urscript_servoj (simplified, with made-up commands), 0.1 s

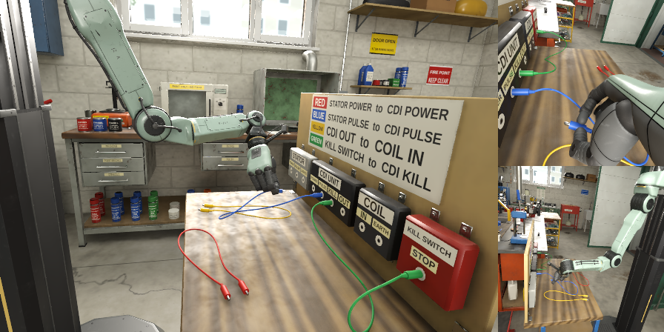R joints -16 17 79 -43 -104 135, 601 -20 86, 38 -18 -91, -47 -88 -2, 0, tips 22 41 129, 27 66 131, 8 54 76, -13 52 67. Torso joints 757. Base. Camera 337 -809 395, 21 94 -26, 98 -20 4
servoj([-0.2842, 0.2903, 1.3775, -0.7428, -1.8110, 2.3621])
rq_move(255)
set_thumb([0.022, 0.041, 0.129])
set_index([0.027, 0.066, 0.131])
set_middle([0.008, 0.054, 0.076])
set_ring([-0.013, 0.052, 0.067])
set_torso([0.757])
set_base([0.000, 0.000, 0.0000])

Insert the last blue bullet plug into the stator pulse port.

servoj([-0.3605, 0.3198, 1.3536, -0.7326, -1.7363, 2.2876])
set_thumb([0.024, 0.052, 0.124])
set_index([0.027, 0.055, 0.125])
set_middle([0.008, 0.053, 0.076])
